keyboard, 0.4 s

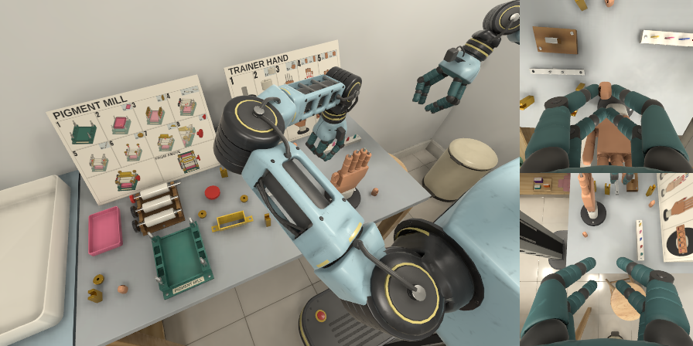R 444 439 579, -46 87 -20, -40 0 92, 26, tips 18 -21 131, 19 21 131, -19 21 131, -19 -21 131. L 169 549 503, -1 100 0, 90 1 44, 10, tips 19 11 130, 19 -15 131, -19 -5 130, -19 5 130. Base. Camera 676, -3 79 62, 100 3 0

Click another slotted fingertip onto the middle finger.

L> d23 r73 s21 q28 j1 x10
